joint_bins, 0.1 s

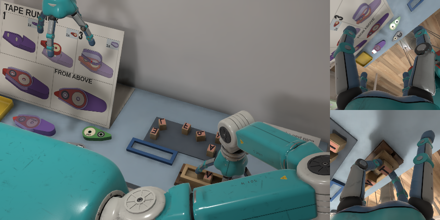R joints 85 87 -99 123 -90 64 54, 370 -367 844, 0 0 -100, -100 4 0, 22, tips 0 -17 123, 84 0 118, 0 18 123, -81 0 118. L joints 121 46 -84 83 -57 97 -27, 450 105 1140, 0 0 -100, 0 -100 0, 126, tips 0 73 123, 73 0 123, 0 -73 123, -73 0 123. Torso joints 388. Camera -290 -435 1809, 64 24 -73, 35 -94 0

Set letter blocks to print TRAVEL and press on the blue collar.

128 128 128 128 128 128 128 15 128 126 129 127 128 130 128 131 129 128 128 128 128 128 128 128 128 128 128 255 128 128 128 128 128 128 128 128 128 128 128 128 128
